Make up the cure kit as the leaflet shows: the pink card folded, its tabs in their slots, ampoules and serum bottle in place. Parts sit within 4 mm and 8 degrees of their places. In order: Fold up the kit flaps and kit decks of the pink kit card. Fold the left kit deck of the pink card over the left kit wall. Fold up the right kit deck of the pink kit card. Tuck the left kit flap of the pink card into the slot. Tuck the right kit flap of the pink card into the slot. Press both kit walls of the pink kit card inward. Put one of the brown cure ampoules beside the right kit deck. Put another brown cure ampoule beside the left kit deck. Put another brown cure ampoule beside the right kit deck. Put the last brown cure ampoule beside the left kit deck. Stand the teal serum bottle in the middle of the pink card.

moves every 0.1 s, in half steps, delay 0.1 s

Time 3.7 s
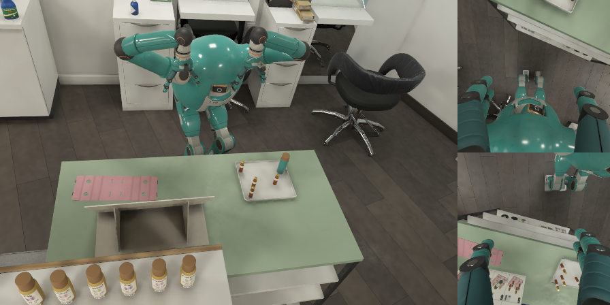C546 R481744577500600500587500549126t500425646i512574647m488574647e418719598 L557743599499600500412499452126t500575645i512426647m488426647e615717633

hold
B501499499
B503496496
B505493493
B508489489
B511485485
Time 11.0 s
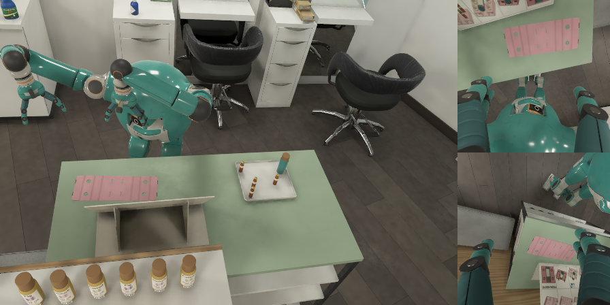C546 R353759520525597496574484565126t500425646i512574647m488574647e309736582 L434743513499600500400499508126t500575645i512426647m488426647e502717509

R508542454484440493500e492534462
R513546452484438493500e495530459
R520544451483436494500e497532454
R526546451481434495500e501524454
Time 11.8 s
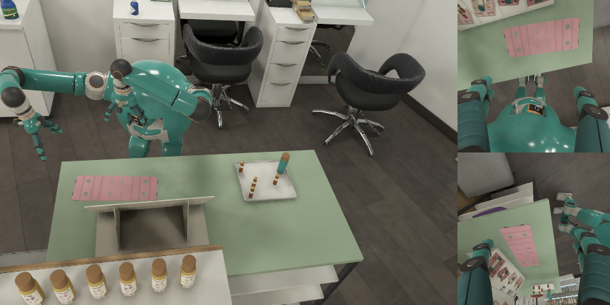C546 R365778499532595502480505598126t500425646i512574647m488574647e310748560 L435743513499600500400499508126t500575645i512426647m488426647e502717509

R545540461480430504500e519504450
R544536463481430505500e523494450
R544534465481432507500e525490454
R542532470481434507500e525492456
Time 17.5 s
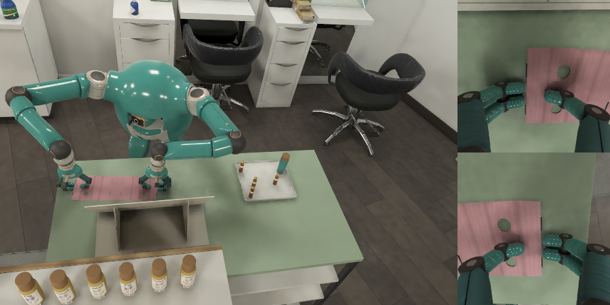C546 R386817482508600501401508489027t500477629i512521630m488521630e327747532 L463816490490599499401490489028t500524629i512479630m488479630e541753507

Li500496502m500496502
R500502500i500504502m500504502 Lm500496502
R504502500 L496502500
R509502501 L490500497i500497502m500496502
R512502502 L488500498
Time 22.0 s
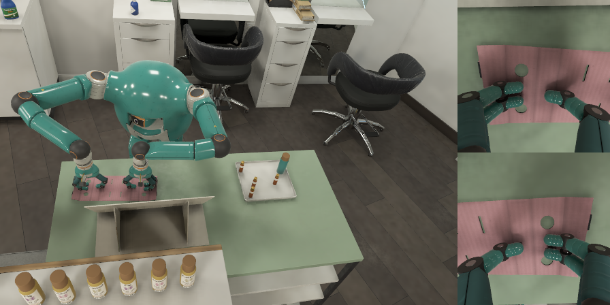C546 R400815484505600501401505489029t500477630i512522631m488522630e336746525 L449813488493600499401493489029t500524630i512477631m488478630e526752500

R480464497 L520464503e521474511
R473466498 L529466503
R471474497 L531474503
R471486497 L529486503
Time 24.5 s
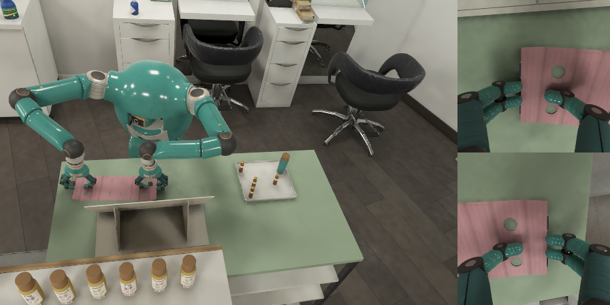C546 R388816483492600500401492490032t500476629i512525632m488525631e334744527 L460815489506600501401506489032t500524630i512475632m488475631e530750502

R504494500500498496500i500496498 L496492500m500504499
Rm500496499
R503500501501500497500i500495498m500495499 L497500499501502502500i500505498m500505499
Lm500505498
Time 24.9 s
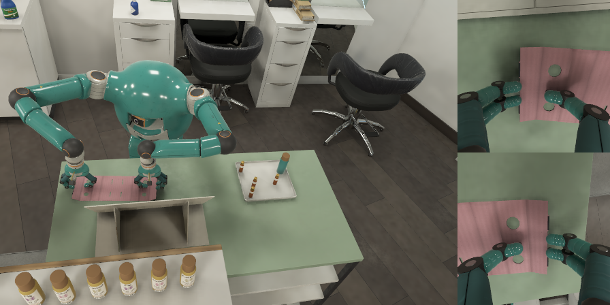C546 R389815483494600500401494489032t500476629i512525631m488525631e333744528 L460814489504600500401504489032t500524630i512475631m488475631e531750502

Ri500494498m500495499 Li500505498m500506498
Rm500494498 L496498500499500503500i500505498
R504498500501500491500i500494498 L494494500499500509500i500506498m500506498
R506492500500500485500i500493497m500494498 L491490499498500516500
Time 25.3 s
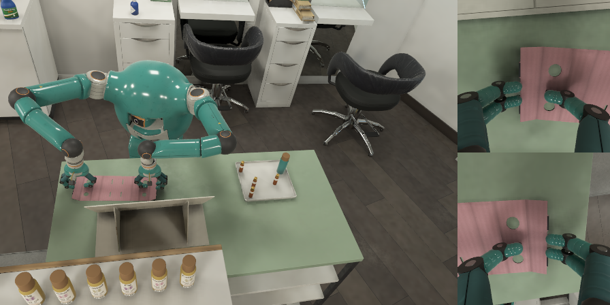C546 R389814483497600500401497489032t500476629i512525631m488524631e332744528 L460813489502600500401502489031t500524630i512476631m488476631e532750503

R511488500500500485500 L489488500498500516500m500507498
R513486501500498489500m500493498 L487488499498500512500
R516490502502498493500i500493498 L484488498i500506498m500507498
R520492503 L480490497i500506498
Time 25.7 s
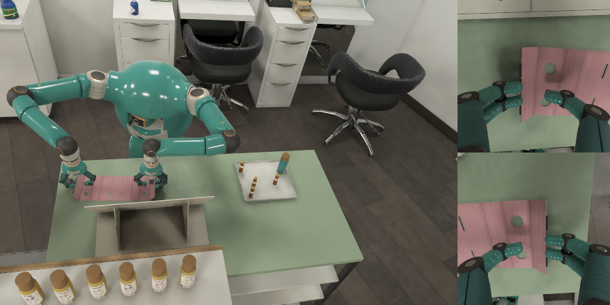C546 R390812483504600501401504489030t500476629i512522630m488523630e330744530 L458811489494600499401494489030t500524630i512478630m488477630e535749504

R524496501 L478494498501500502500i500504498
R525500503 L475496497
R525504503i500499501 L475500497i500501500m500501500
R523508504i500501501m500500501 L478506498i500499501
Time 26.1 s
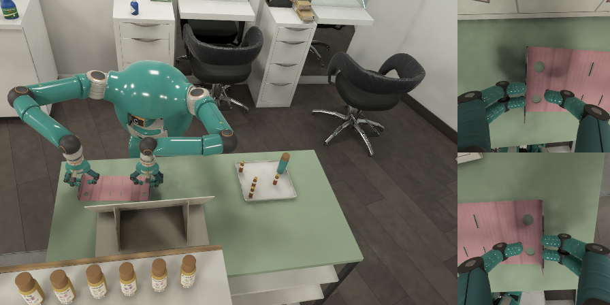C546 R395810483505600501401505489025t500476629i512517628m488518629e333744528 L453809489493600499401493489025t500524630i512482629m488481629e531749502

R520514503i500503502m500502502 L482512498i500497502m500499501
R516520502i500504502m500503502 L484516498i500496502
R512524502i500505503m500504503 L486518497i500497501m500498501
R509526501i500506503m500505503 L486520497m500498501
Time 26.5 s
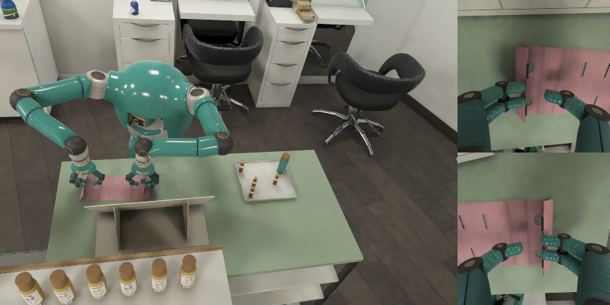C546 R399813484505600501401505489026t500476629i512519629m488519630e335745525 L450812488493600499401493489027t500524630i512478631m488480629e527751500

R507522502i500505502m500505502 L489520500m500497502
R505518502 L494518500
R502512499i500503501m500503501 L498512501m500497502
R500510500 L502508499
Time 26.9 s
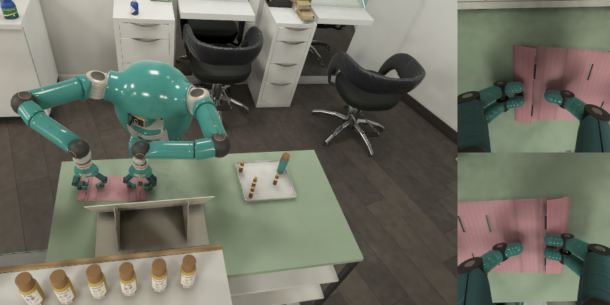C546 R400816484505600501401505489030t500476629i512523630m488522630e336746525 L448815488493600499401493489028t500524630i512478630m488479630e525753500

hold
R497506499m500503502 L504502499i500499501m500497502
R493492498 L506488500m500496502
R488476498e492482512 L511472500
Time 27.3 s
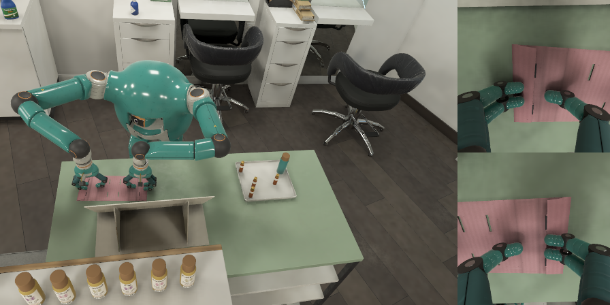C546 R400816484505600501401505489030t500476629i512523630m488522630e335746525 L448815488493600499401493489029t500524630i512478630m488479630e526752500

R480466497i500501501 L520462503m500497501
R471466498i500499499 L529464503m500500499
R469474497i500498499m500499499 L533474502m500502499
R471484497m500498499 L529486503
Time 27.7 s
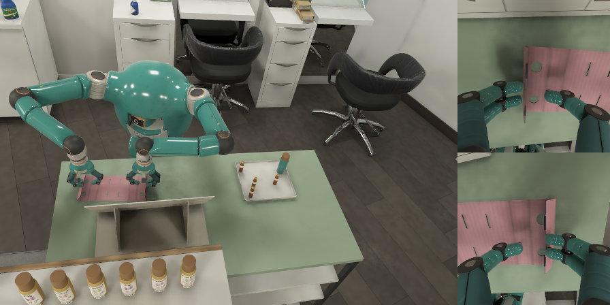C546 R394809483505600501401505489032t500476629i512524631m488525632e332743529 L454807489493600499401493489030t500524630i512477631m488476631e532749503

R480492497 L520494503
R491498499
L502500499
hold
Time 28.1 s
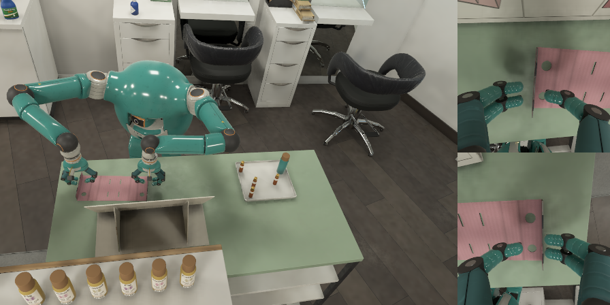C546 R392808483505600501401505489030t500476629i512523631m488523631e331743530 L457806489493600499401493489030t500524630i512477631m488477631e534749504

hold
hold
R496520500t500495500i500506500m500505500 L488520498t500505500i500495500m500495500e489502494
R493540498t500494500m500506500 L477540496t500506500i500493500m500494500
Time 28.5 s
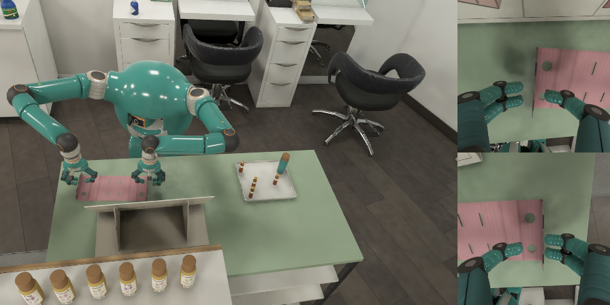C546 R392808483505600501401505489030t500476629i512523631m488523631e331743530 L457807489493600499401493489030t500524630i512477631m488477631e533749503

R497544497500502500500 L479544495m500494500
R504536499 L488538498
R512522502 L489522500
R516510502 L485510500t500501500
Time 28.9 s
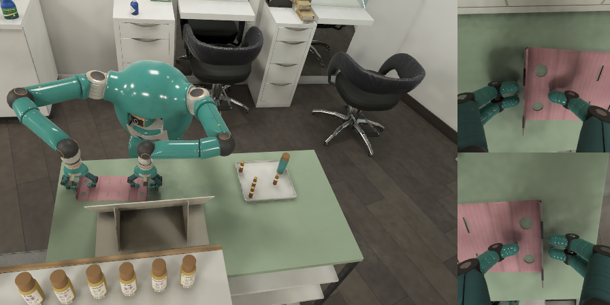C546 R392817483505600501401505490042t500470629i512528631m488529631e331746529 L453815488493600499401493489042t500530630i512471631m488471631e530753501

R516504502 L484504498
R516504502 L484502498
R513502501 L486502497i500501500
R512502502i500499500m500499500 L488502498
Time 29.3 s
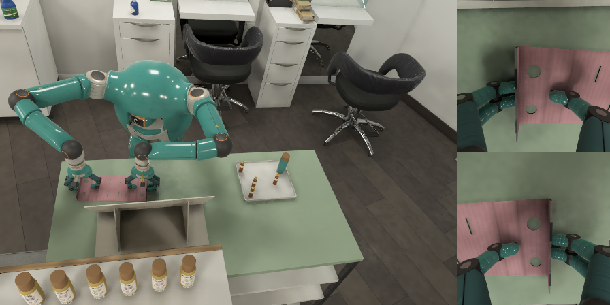C546 R395817483505600501401505490044t500470629i512531631m488531631e333747527 L449816488494600499401493489045t500531630i512469631m488469631e527753500

R509502501 Lm500503500
Rm500497499 L494500500
R504498500i500496499 L496498500i500504500
R504494500m500495499 L496494500i500505499m500505499
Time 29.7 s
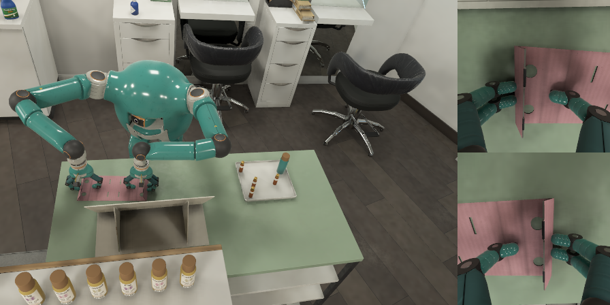C546 R395817483505600501401505490045t500470629i512532631m488532631e333747527 L449816488494600499401494489046t500531630i512468631m488468631e526753500

R506488500i500495499 L494488500499502503500m500506499
R506484500501498497500 L494484500
R509480501500498496500i500494499m500494499 L491480499500500504500i500506498m500507498
R511478500500500494500i500493499m500493499 L489476500498500507500i500507498m500507498
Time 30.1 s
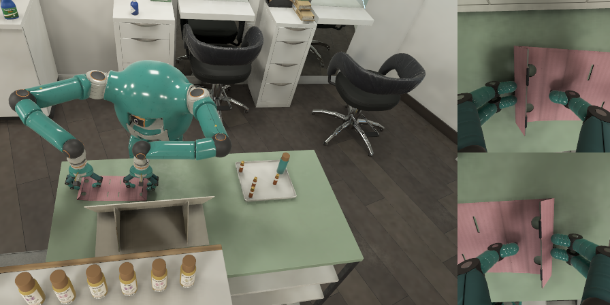C546 R396814483506600501401506489046t500470629i512532631m488532631e333746527 L449813488492600499401492489046t500531630i512468631m488468631e527752500

R513476501499500492500 L487476499499500509500m500508498
R518476502501500491500i500492498m500492498 L482476498499500509500
R525478503501498491500i500491497m500491497 L475478497499500509500i500508497m500509498
R531480503501498491500 L471480497499500509500m500509498
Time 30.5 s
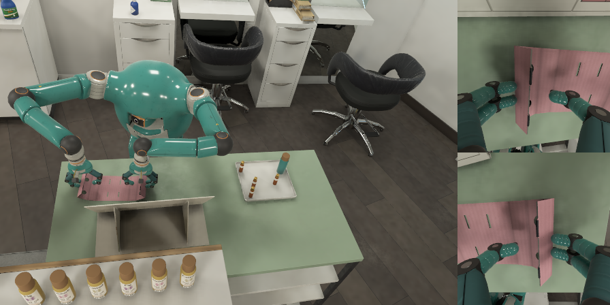C546 R398809483511599501401511490043t500470629i512530630m488530630e332744528 L446807488487599498401487489043t500531630i512471630m488470630e527750501

R534486504503500490500i500493498m500493498 L469488497499500509500i500506499
R531494503503500490500i500496500m500496500 L468494495499500509500i500502500
R529498503i500499501m500499501e512496491 L471498497i500498501m500502501
R525500503i500501501m500501501e513494490 L475500497499500503500i500496502m500500501
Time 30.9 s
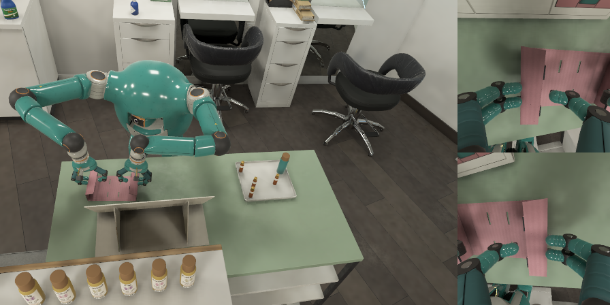C546 R404807484516599502402516490037t500470629i512524629m488524629e334744526 L440805487482598498402482489037t500530630i512476629m488476629e524750499

R504494500i500502501m500502501e499494503 L496494500499500503500i500495502m500498501
R480486497i500503501m500503501 L518486502m500497501
R466474496i500503501m500504501 L531472503m500497501e533480513
R467466498i500503501 L534466504m500497501
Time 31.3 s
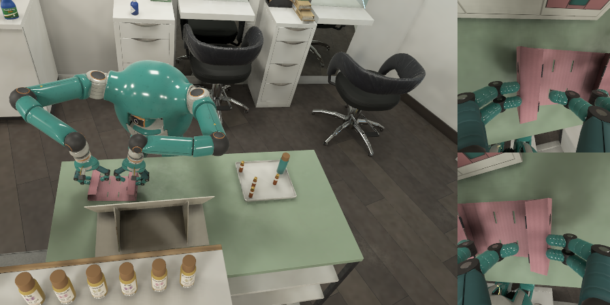C546 R403804484516599502402517489039t500470629i512526630m488526630e333742528 L441803487481598498402481489041t500530630i512472631m488474630e526748501

R478474498 L525476503m500497501
R488490498i500502500m500502500 L513490501
R495496498
Ri500501500 L500498500
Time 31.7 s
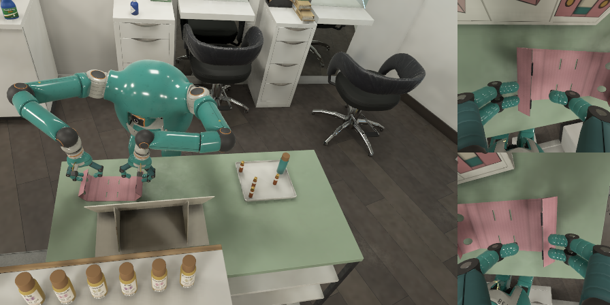C546 R399800484517599502402517489042t500470629i512529630m488529630e331741530 L445799488481598497402481490042t500531630i512471631m488471631e530747502

hold
hold
R502498499500506500500t500499500i500501500m500501500 L502498499502494499500t500501500i500499500m500499500
R502496499503514501500t500497501i500504502m500504502 L504496500502488499500t500503500i500496500m500496500
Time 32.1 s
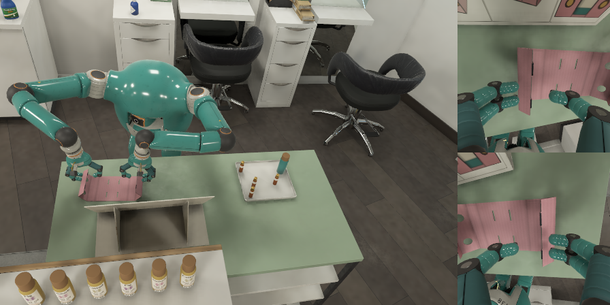C546 R399800484517599502402517491043t500470629i512529630m488529630e331741530 L445798488481598498403481488043t500531630i512471631m488471631e530746502

R503492501505526502500t500496502i500505502 L508492503504476499500t500504502i500496502m500496502
R506490504506538504500i500503502 L512488508506464498500t500502501i500497501m500497501
R508488510507550506500t500495507i500507510m500507510 L514488514509454496500t500504506i500492509m500492509
R509486518509558505500t500496505i500504505m500504505 L516488519511444496500t500504505i500495505m500495505
